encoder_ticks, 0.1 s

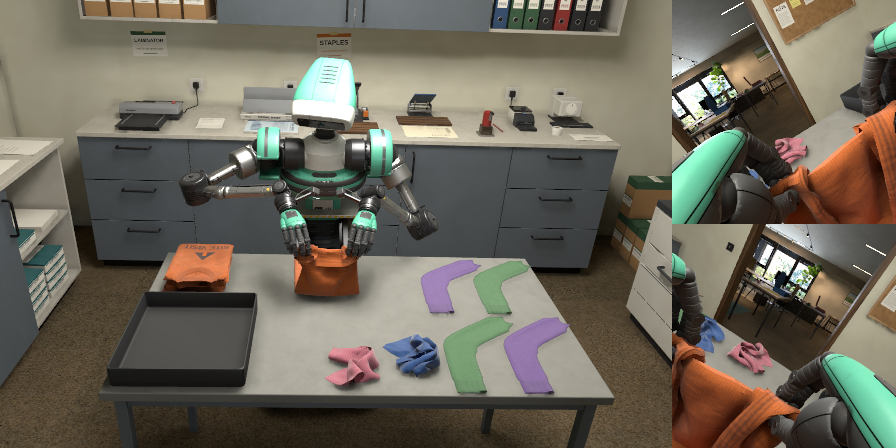R joints 75 55 -69 131 26 -64 75, 523 -71 164, 38 24 -89, 90 12 42, 2, tips 18 43 122, 23 60 126, 5 59 126, -13 52 121, -27 53 109. L joints 35 32 -29 132 17 -75 42, 521 72 162, 39 -25 -88, -89 13 -43, 2, tips 18 -42 122, 23 -60 126, 4 -58 125, -12 -53 122, -28 -54 109. Torso joints 218. Base. Camera 2069 -86 1012, -90 6 -44, 5 100 3
2897,2679,1260,3539,2349,1316,2897,2,18,43,122,23,60,126,5,59,126,-13,52,121,-27,53,109,2449,2408,1716,3548,2245,1194,2529,2,18,-42,122,23,-60,126,4,-58,125,-12,-53,122,-28,-54,109,218,0,0,2048

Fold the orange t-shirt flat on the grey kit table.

2898,2675,1261,3528,2352,1321,2892,0,19,66,110,20,42,119,5,49,121,-13,53,122,-27,53,109,2455,2404,1715,3537,2248,1198,2526,0,19,-66,110,20,-41,119,5,-50,121,-13,-53,122,-28,-54,109,218,-3,0,2048
